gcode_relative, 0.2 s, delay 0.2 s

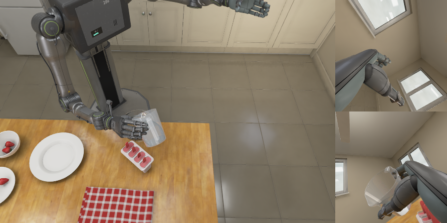R 715 -206 230, 67 74 -11, 56 -40 73, 114, tips 18 -16 146, 24 124 148, 4 116 150, -15 116 144, -33 116 126. L 734 457 522, 73 -67 17, -67 -74 -7, 114, tips 18 13 147, 25 -124 148, 5 -124 149, -15 -125 145, -33 -123 122. Camera 1194 -516 1138, -41 39 -82, 69 73 0

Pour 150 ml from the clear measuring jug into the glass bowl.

T1 G91 G1 X0.0 Y0.0 Z0.0 A0.0 B0.0 C0.0 S102.4
